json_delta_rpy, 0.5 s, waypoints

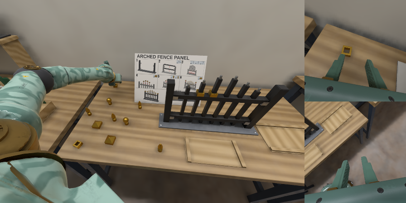R 408 -462 394, 50 0 -86, 0 -100 0, 28. L 600 652 75, 54 43 -73, 62 -79 -1, 47. Base. Head 35 44. Camera 179 48 551, 59 42 -69, 58 -82 0

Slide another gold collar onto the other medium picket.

{"right": {"position": {"x": 0.0, "y": -0.1, "z": 0.2}}, "left": {"position": {"x": 24.6, "y": 47.3, "z": -13.7}, "rotation": {"roll": 0.5, "pitch": -1.5, "yaw": 1.0}}}
